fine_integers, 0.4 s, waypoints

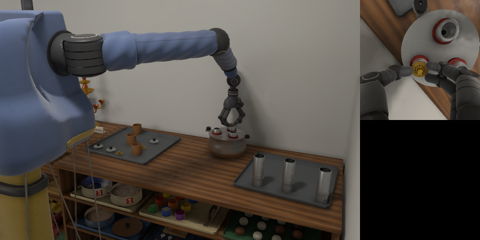R 975 -468 146, 1 0 -100, -82 58 -1, 26, tips 0 -27 158, 15 22 160, -15 22 160. Base. Camera -838 -1066 823, 84 43 -32, 46 -89 -1
97461,-46757,14587,-14409,27856,-82,2640,0,-2700,15829,1517,2184,16011,-1517,2196,16014,0,0,0

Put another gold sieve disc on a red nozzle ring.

97259,-46344,16776,-14410,27857,-83,4659,0,-3609,15942,1517,3435,16013,-1517,3443,16016,1,-2,1
